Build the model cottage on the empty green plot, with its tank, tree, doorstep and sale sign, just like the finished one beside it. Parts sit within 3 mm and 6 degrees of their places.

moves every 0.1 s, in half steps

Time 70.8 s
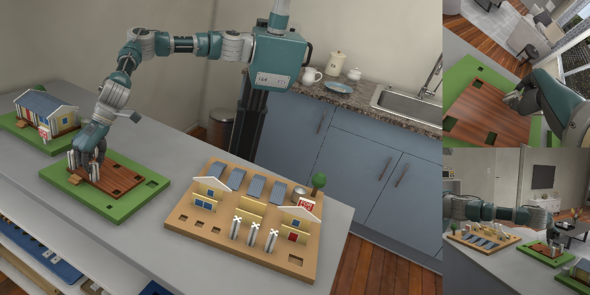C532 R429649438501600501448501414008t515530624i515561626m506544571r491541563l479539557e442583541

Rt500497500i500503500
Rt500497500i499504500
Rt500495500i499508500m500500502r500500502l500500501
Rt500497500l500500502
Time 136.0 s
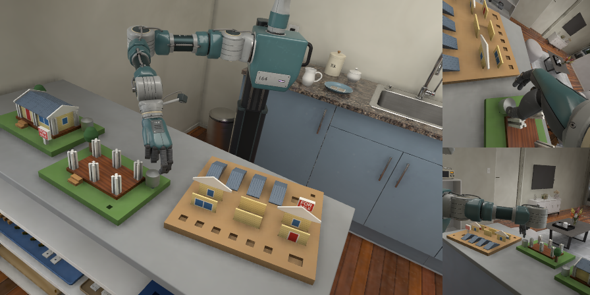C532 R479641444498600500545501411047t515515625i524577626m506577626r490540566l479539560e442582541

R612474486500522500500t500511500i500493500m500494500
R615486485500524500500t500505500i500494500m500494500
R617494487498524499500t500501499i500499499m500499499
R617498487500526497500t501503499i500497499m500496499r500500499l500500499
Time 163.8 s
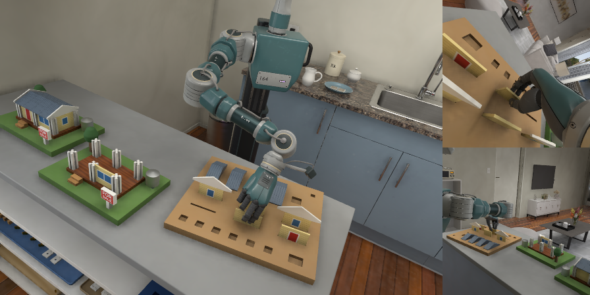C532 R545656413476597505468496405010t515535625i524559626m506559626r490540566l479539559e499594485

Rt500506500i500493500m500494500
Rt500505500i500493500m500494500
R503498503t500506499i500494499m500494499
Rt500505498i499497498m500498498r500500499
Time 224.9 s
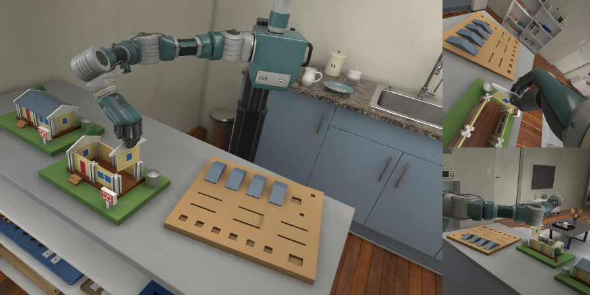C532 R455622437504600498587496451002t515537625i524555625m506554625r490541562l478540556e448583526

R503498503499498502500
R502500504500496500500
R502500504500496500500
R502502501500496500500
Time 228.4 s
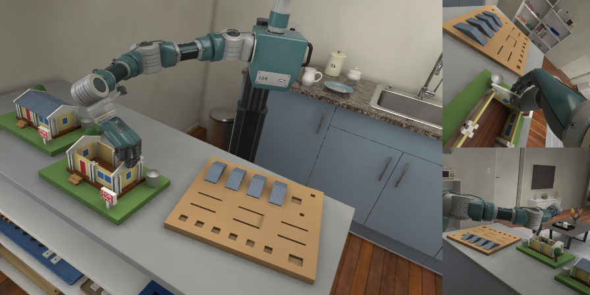C532 R454639437503600499591497458002t515537625i524555625m506554625r490541562l478540556e450589523

R503502503t499500500i500499500m500499500
Rt500499500i500501500m500501500
Rt500498500i500502500m500502500
Rt500498500i500503500m500503500
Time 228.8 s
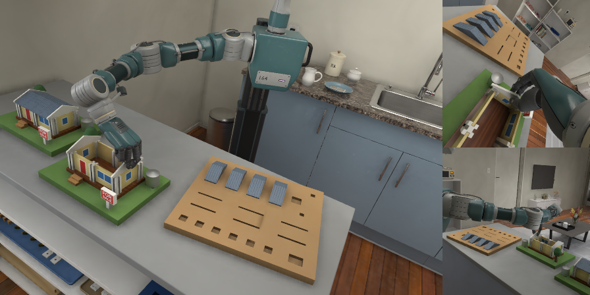C532 R454640437503600499591497458006t515535625i524557626m506555626r490541562l478540556e450590523

Rt500497500i500504500m500504500
Rt500495500i500506500m500507500r500500502l500500501
Rt500496499m500506500l500499502
Rr500500502l501499503
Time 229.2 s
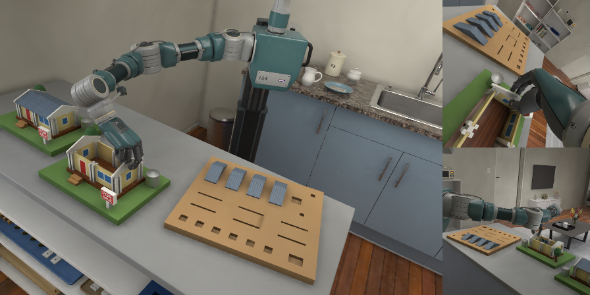C532 R454640437503600499591497458017t515531625i524563626m506562626r490541564l478540557e450590523

Rr500500502
hold
R502494504r500500501l500500501
R503486503
R503468503
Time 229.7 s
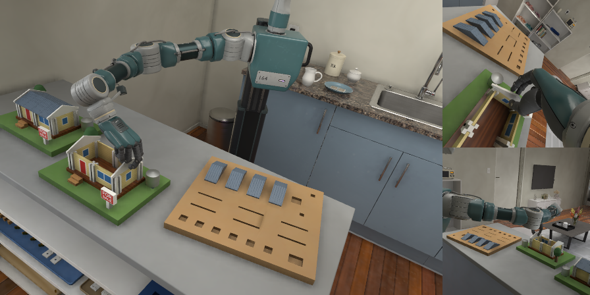C532 R454639437503600499591497458018t515530624i524563626m506563626r490541565l479539560e450589523

R509454505t500497500i499503500m501503500
R535458518497498500500t500492500i499508500m501509500
R565472535495498503500t500487500i500513500m500513500e473486553
R587492548493498505500t500486500i500514500m500514500
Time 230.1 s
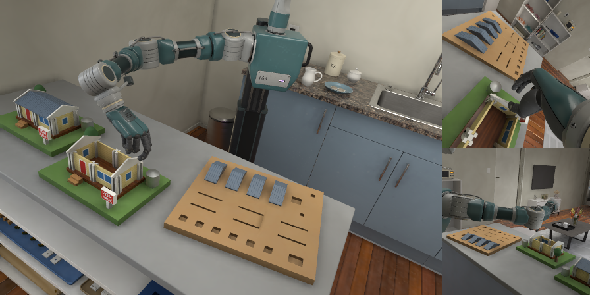C532 R461631440502600497591498459034t515523624i523571626m507571626r490541566l479539560e447586529

R601510554492496504500
R606522553492496504500
R605524552492496504500
R605524552492496504500
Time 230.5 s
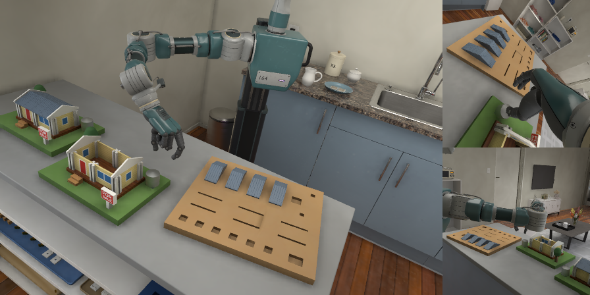C532 R482635451498600492592499462052t514513624i523580626m506581626r490541566l479539560e442585541

R604524553492496504500
R604526553492496504500
R602526552492496504500
R602528552492496504500
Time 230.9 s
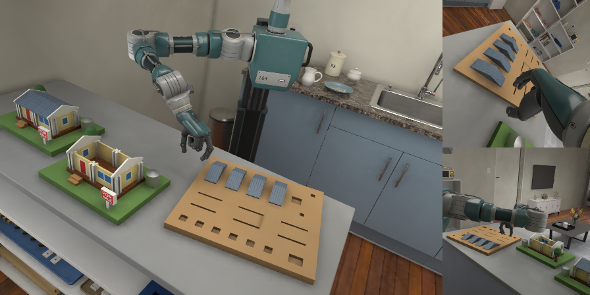C532 R503640462495599486593500464053t514513624i523580626m506581626r490541566l479539560e441586545

R600530551492496504500e502506491
R584528543493496502500e504506485
R562522532494496501500
R536520519
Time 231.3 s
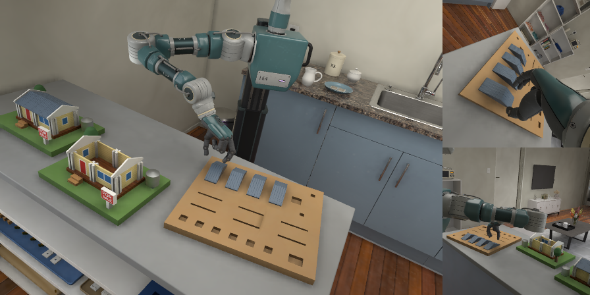C532 R520646471493598480594500467053t515513624i523580626m506581626r490541566l479539560e442588542

R515518510
R505514504
R503510503
hold
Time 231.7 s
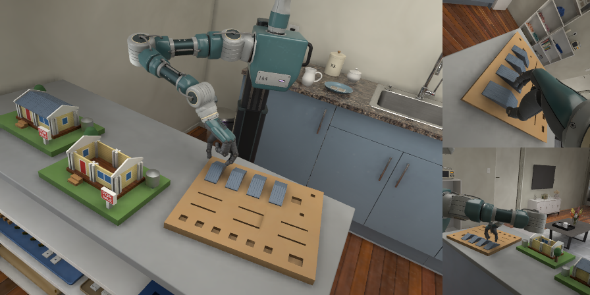C532 R522649472494598480594500467053t515513624i523580626m506581626r490541566l479539560e442589541

hold
hold
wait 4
R502514501
R502530501
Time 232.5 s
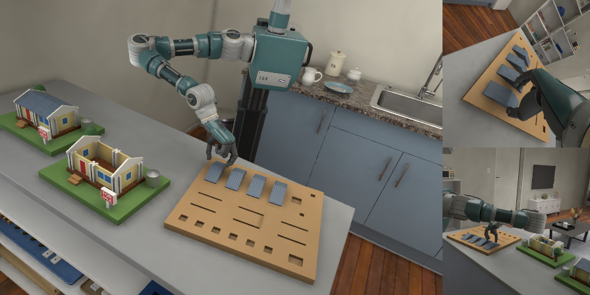C532 R522652472494598480594499467053t515513624i523580626m506581626r490541566l479539560e442589541

R503534503
R503528503499500502500t500504500i500497500m500497500
R502518504t500506500i500495500m500494500
R500510503t500506500i500495500
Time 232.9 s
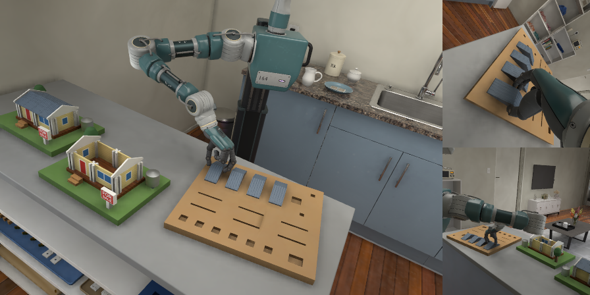C532 R522657472493598480594500467044t515517624i523577626m506576626r490541566l479539560e443591540

R502504501t500504500i500495500m500494500
Rt500504500i500494500m500494500
Rt501500500i500499500m500499500
Rt501505499i500499499m500498498r500500499l500500499
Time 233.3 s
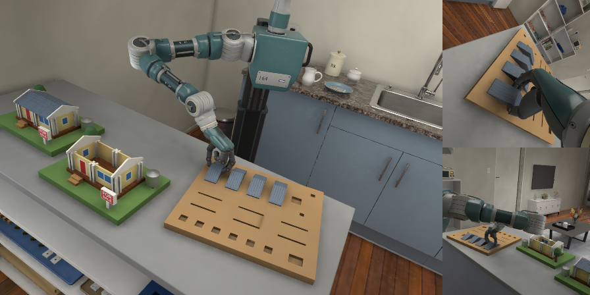C532 R522657472493598480594500467041t515518624i524574626m507574626r490541566l479539560e443591540

Rt501506499r500500497l501500497
Rt500507499i500497499m500497499
Rr500500497l501500497
R502500501r500500497
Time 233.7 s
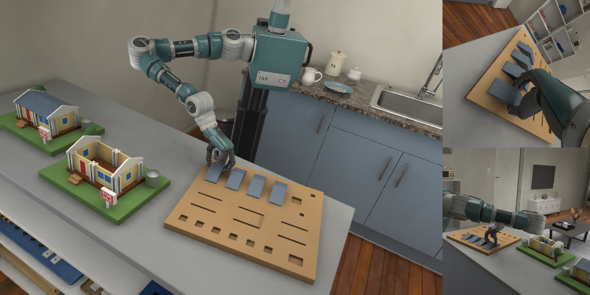C532 R522657472493598480594500467040t515519624i524574625m507574625r490541562l479539556e443591540

Rl500501498
hold
Rr500501499l500501499
hold
R503498503
R503494503
R500480503
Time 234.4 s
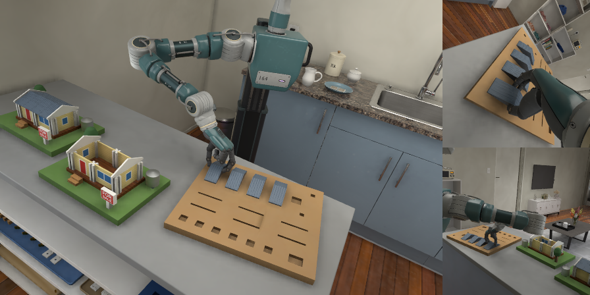C532 R522657472493598480594500467040t515519624i524574625m507574625r490541560l479540554e443591540

R499460502
R486444499
R464430494500502500500
R438430491500504500500
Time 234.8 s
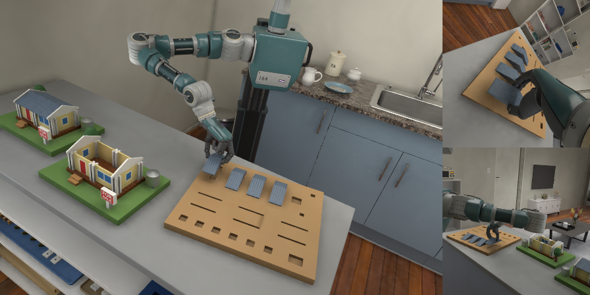C532 R518646471493598480594500466040t515519624i524574625m507574625r490541560l479540554e441587544

R416438486500506500500
R401452482500506500500
R396462479500506500500
R394470481502506501500
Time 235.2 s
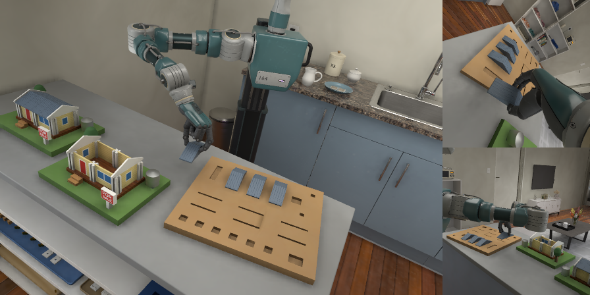C532 R498636467493598480593499463040t515519624i524574625m507574625r490541560l479540554e439582554

R394476481502506501500
R393478480499506502500
R391478481499506502500
R391478481502506501500
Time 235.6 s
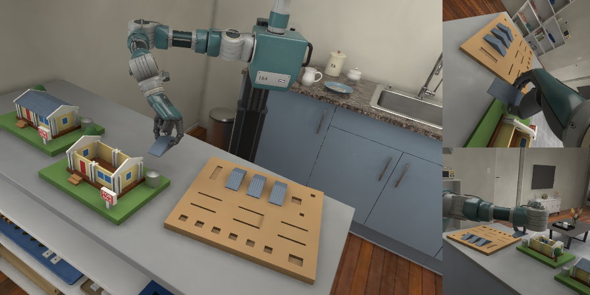C532 R474631462491598480591500459040t515519624i524574625m507574625r490541560l479540554e439580558

R391478481502506501500
R393480480499506502500
R393482480499508502500
R391488481
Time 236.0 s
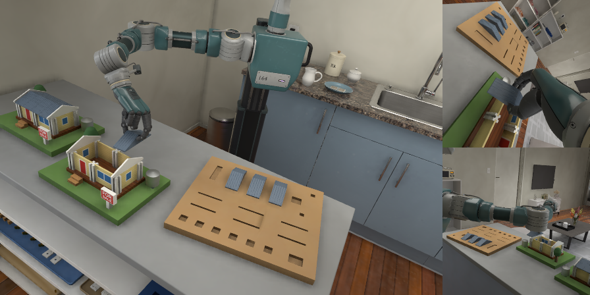C532 R450627457491598481589500454040t515519624i524574625m507574625r490541560l479540554e439580555

R391496481500506503500e503506458
R407510484500506503500
R432522489499506502500
R463530495
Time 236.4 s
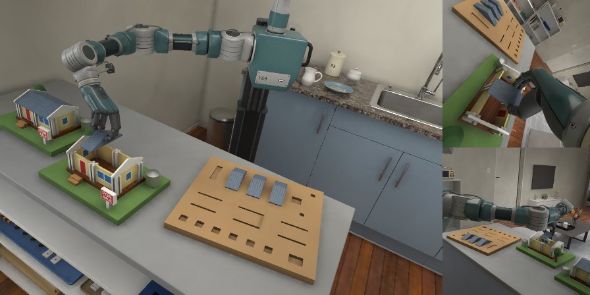C532 R430629453490598481587500451040t515519624i524574625m507574625r490541560l479540554e440582547

R484526500
R499518502
R503510503
hold
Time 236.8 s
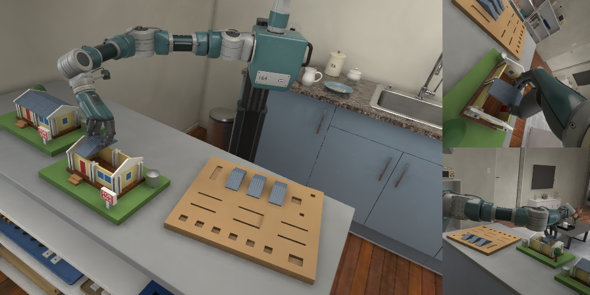C532 R428633452489598481587500451040t515519624i524574625m507574625r490541560l479540554e441583546

R503500503
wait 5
R503498503
hold
R505498504
hold
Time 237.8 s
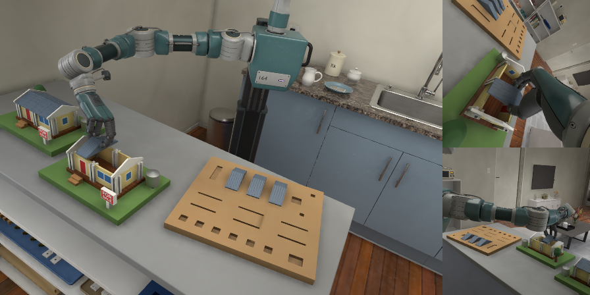C532 R428634453489598481587500451040t515519624i524574625m507574625r490541560l479540554e441583546

hold
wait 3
R504502501
R506506502500500503500
R505510504
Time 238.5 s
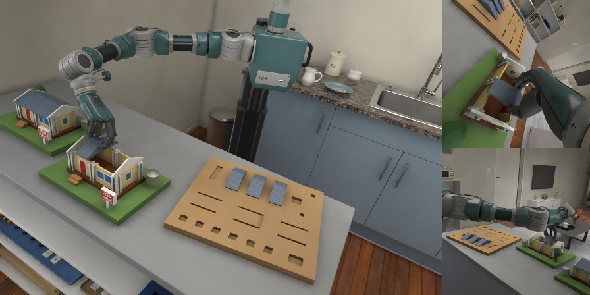C532 R429635452489598481587501451040t515519624i524574625m507574625r490541560l479540554e441583546

R505510504
R503510503499500502500
R503508503
R503508503
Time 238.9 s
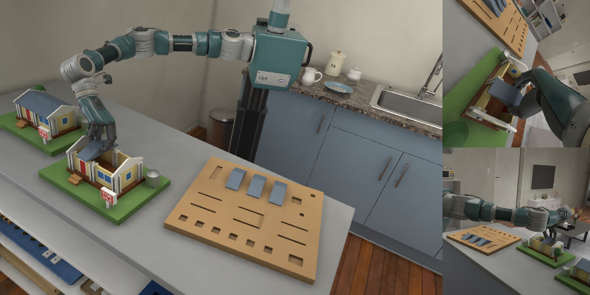C532 R429637453488597481587501450040t515519624i524574625m507574625r490541560l479540554e440584547

R503506503
R503504503
hold
hold
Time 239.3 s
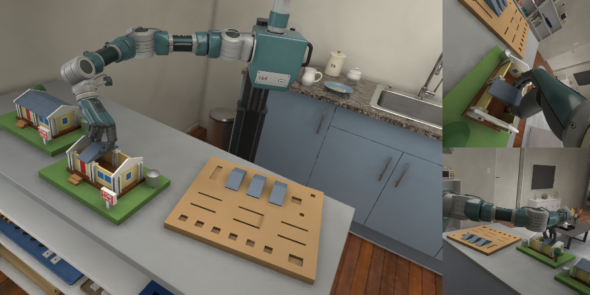C532 R429639453488597481587501450040t515519624i524574625m507574625r490541560l479540554e440584547

hold
R503500503t501503500i500498500m500498500
R503502503t499500500i500499500m500499500
Rt500499500i500501500m500501500
Rt500499500i500502500m500502500
Rt500498500i500503500m500503500
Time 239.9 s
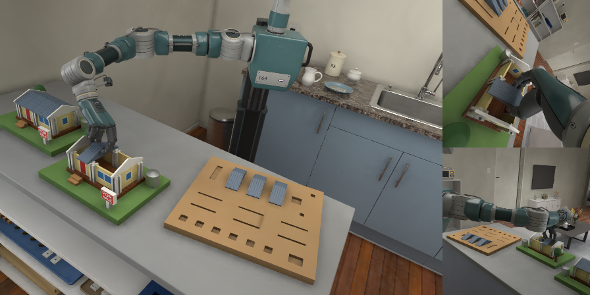C532 R429639453488597481587501450043t515517624i524575625m507575626r490541560l479540554e440584547

Rt500497500i500503500m500503500
Rt500494500i500506500m500507500r500500502l500500502
Rr500500503l500499504
Ri500504500r500500503
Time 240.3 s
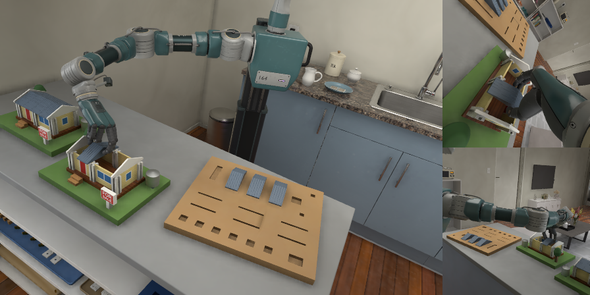C532 R429639453488597481587501450053t515513624i524580625m507581626r490541561l479540555e440584547

Rl500499503
Rr500500502
Rt500498500i500502500m500502500
Rt500495500i500505500m500504500r500500502
R503496503502502504500r500499501
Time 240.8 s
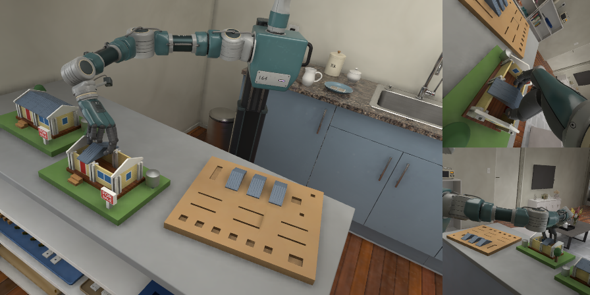C532 R429639453487597481587502450063t515508624i524586625m507586626r490541565l478539559e440584547

R506494502507504511500r500499501
R507490501512506520500
R509488502514506527500
R509486502517508529500
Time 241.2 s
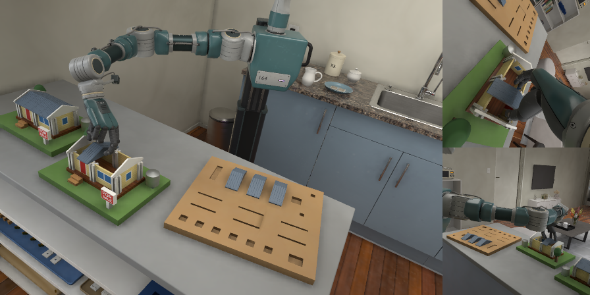C532 R429637453472595490583519448066t515507624i524587625m507587625r490540566l478539559e440583547

R505486504516508528500
R499488504512506523500
R487492513507504513500
R476496519503502505500
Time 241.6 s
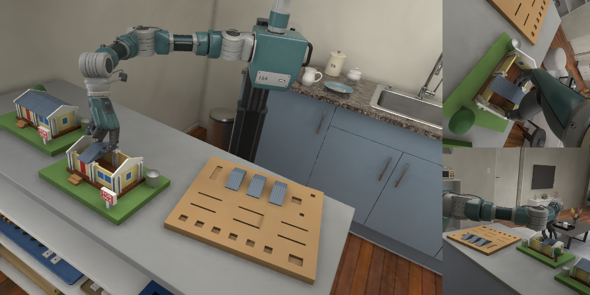C532 R427635455459591499577534446066t515507624i524587625m507587625r490540566l478539559e441582545

R470500522500500500500
R474504520497498495500
R484510513490496484500
R489514507486494476500
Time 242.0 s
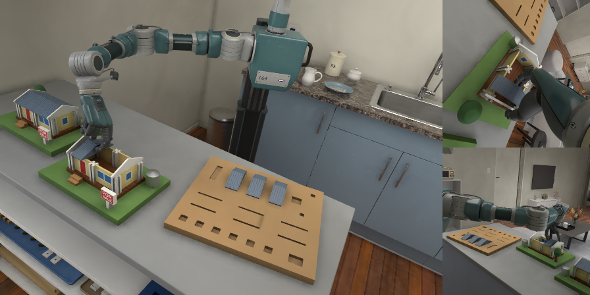C532 R422637457466594494580526447066t515507624i524587625m507587625r490540566l478539559e440582548

R491516505483492471500
R493516505481492469500
R495514503485494475500
R497510503488494483500t500503500i500497500m499497500
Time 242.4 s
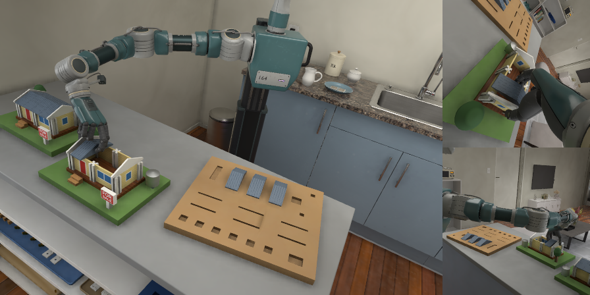C532 R421641457486597482586503449066t515507624i524587625m507587625r490540566l478539559e440584548

R504504501494496492500t501505500m499498499
R508500499t500502500m500498500
R507498501t500502500i500498500m500499500
R502498504t500506500i499496500m500497500r500500499l501500499
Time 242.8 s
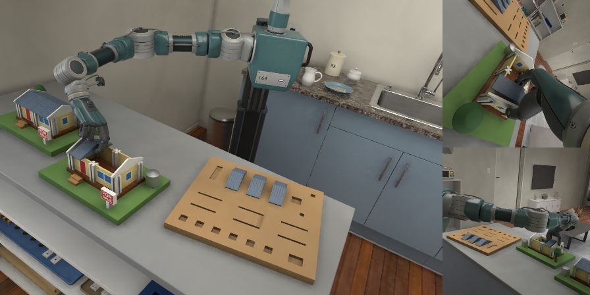C532 R421641457488597480587501450060t515510624i524584625m506584625r490540566l478539559e440584548

R498498506t500504500i500495500m500495500r499500500l501500500
R498498506i500498500m500498500
Rt500507500i500496500m500496500r500501498l500500498
Rr500500498
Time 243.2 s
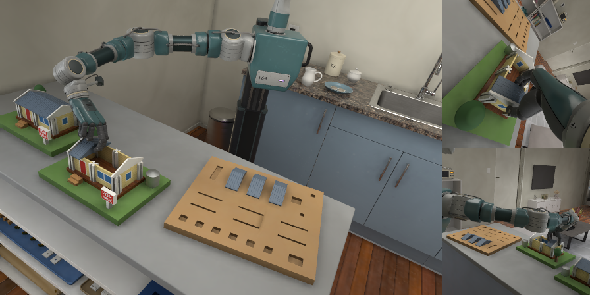C532 R421641457488597480587501450048t515516624i524579625m506579625r490541564l479539558e440584548

R500498503t500503500i500498500m500498500
R500498503t500498500i500501500m500501500r500500501l500500501
R499498504t500495500i500503500m500502500r500500502l500500502
R498498506m500502500r500500502
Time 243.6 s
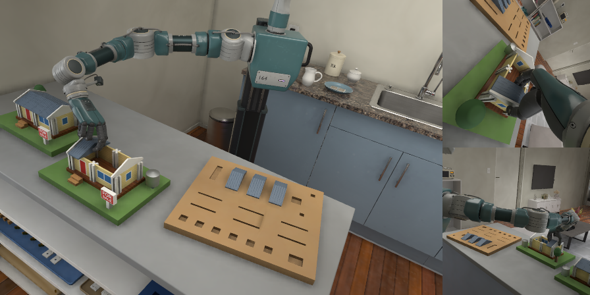C532 R420641458488597480587501450052t515514625i524580625m506580625r490540565l478539559e440584548

hold
Rl501500501
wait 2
R504498501
R507496501
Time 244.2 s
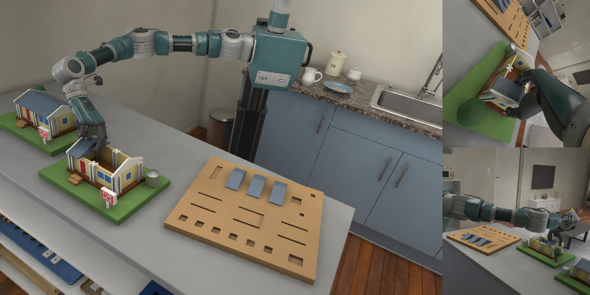C532 R420641458488597480587501450054t515512625i524581625m506581625r490540566l479539560e440584548

R507488501
R504480501
R503474503
R505470504
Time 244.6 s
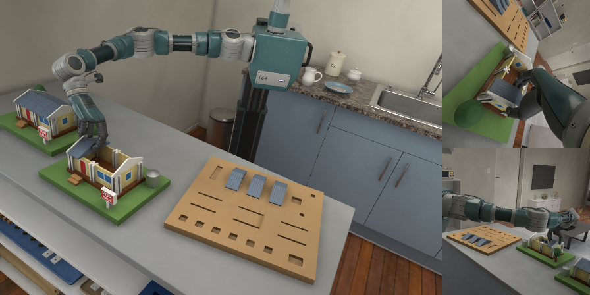C532 R420638458488597480587501450054t515512625i524581625m506581625r490540566l479539560e440584548

R517458504
R539450503500498497500
R570462506
R597482507500496500500
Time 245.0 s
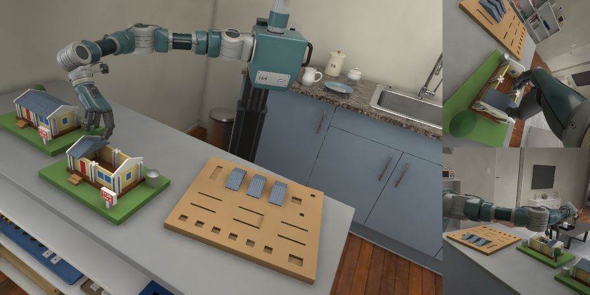C532 R425630458489597480587500451054t515512625i524581625m506581625r490540566l479539560e439581552

R612500508500494500500
R616508507
R616514507501496498500
R616516509501494498500
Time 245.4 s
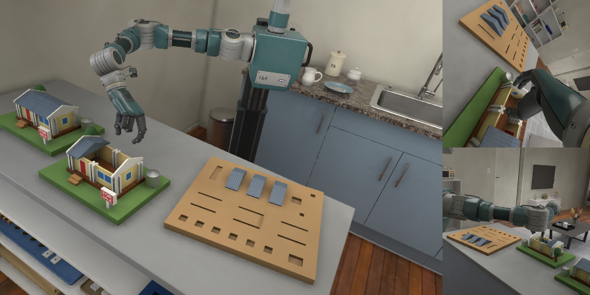C532 R449631459489597480589500454054t515512625i524581625m506581625r490540566l479539560e439579558

R615516508500494500500
R615516508500494500500
R616516509500494497500
R617516508500494497500
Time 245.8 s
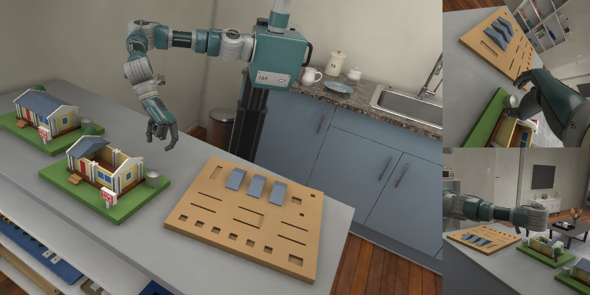C532 R476635461490598480591500458054t515512625i524581625m506581625r490540566l479539560e439580557

R616516507e501510470
R615516508500496500500e504510460
R615516508500494500500
R616518509500494500500
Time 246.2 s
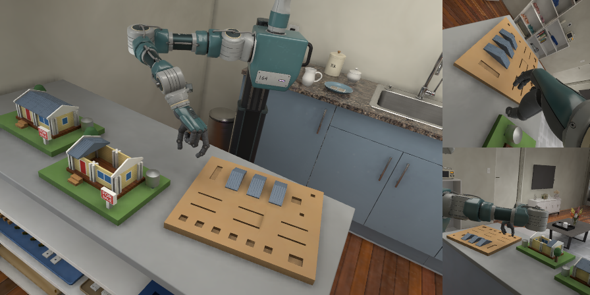C532 R500639463491598480592501461054t515512625i524581625m506581625r490540566l479539560e440583549

R616518509501494498500
R615518508
R615520508500496500500
R612520508500494500500
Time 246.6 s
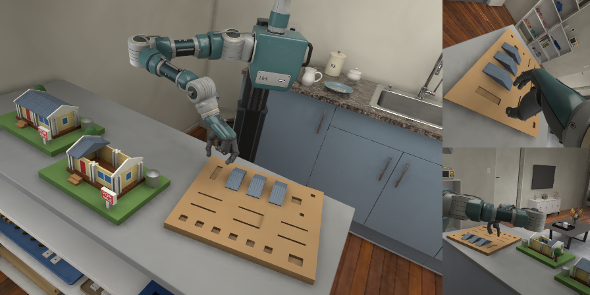C532 R524643464492598481593501464054t515512625i524581625m506581625r490540566l479539560e445589535

R595520507
R569520507
R539520506498498499500i500499500
R517518504e503502493
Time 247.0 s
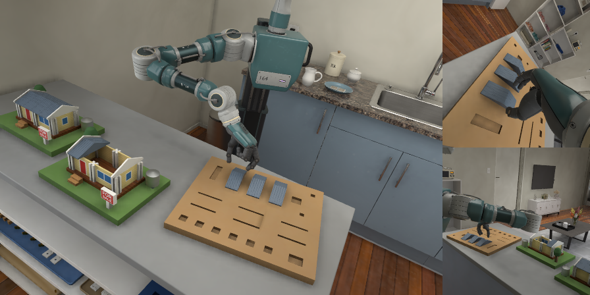C532 R539648466493598481594500467054t515512625i524581625m506581625r490540566l479539560e450595524

R504512501e501498498
R502506501500500500500
hold
hold
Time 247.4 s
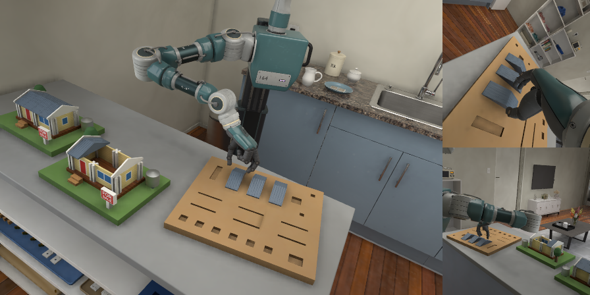C532 R539650465493598480594500467054t515512625i524581625m506581625r490540566l479539560e451595524

R502500501
hold
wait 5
R503514503
R503528503
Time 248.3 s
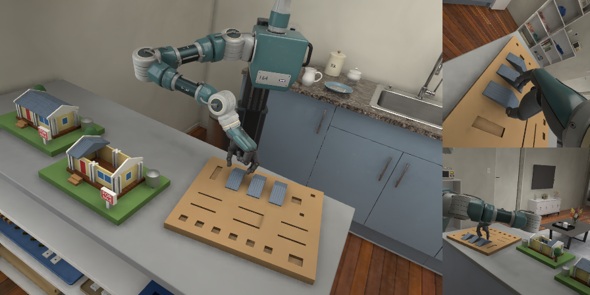C532 R540652466493598481594500467054t515512625i524581625m506581625r490540566l479539560e451596524

R500532503
R500528503t500503500i500497500m500497500
R502520501t500505500i500495500m500495500
R503512503i500495500m500495500
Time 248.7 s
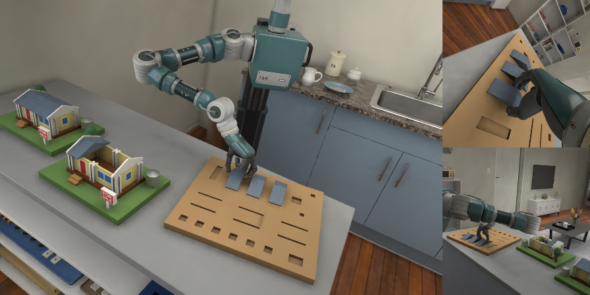C532 R539657465493598480594500467047t515516625i524577625m506577625r490540566l479539560e451598524

Rt500505500i500495500m500495500
Rt500504500i500495500m500495500
Rt500504500i500495500m500495500
Rt500502500i500499500m500499500
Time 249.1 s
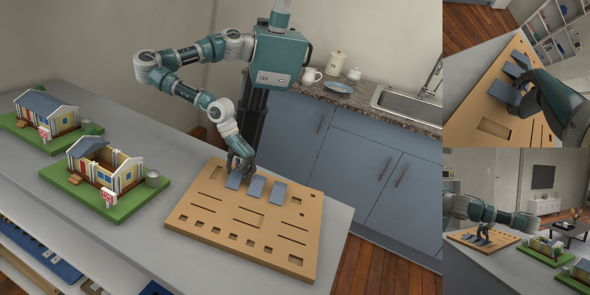C532 R539657466493598480594500467041t515518625i524573625m506573626r490540566l479539560e451598524

R502498501t500506499i500499500m500499499r500500498l500500498
R502492501r500500497
R499484502t500507499i500497499m500496499r500500497l500500497
R487470500i500496499r500500497
